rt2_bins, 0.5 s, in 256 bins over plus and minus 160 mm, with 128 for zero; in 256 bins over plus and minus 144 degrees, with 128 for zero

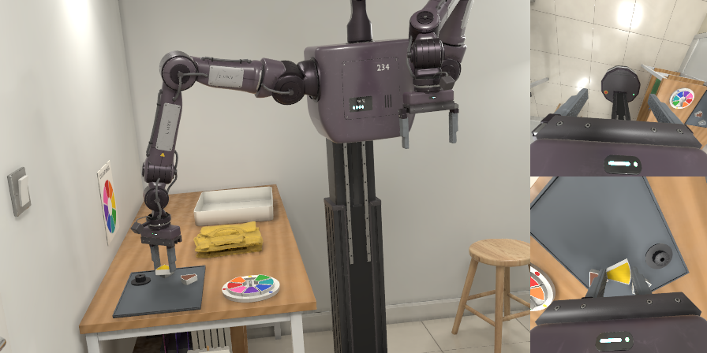R 65 -622 61, 0 0 -100, -60 -80 0, 43. L 372 55 402, 0 0 -100, 0 -100 0, 110. Base. Camera 1740 -552 678, -96 14 -22, 16 98 -8

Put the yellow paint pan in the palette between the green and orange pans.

0 153 205 134 128 128 106 160 128 128 128 128 128 128 0 128 128 128
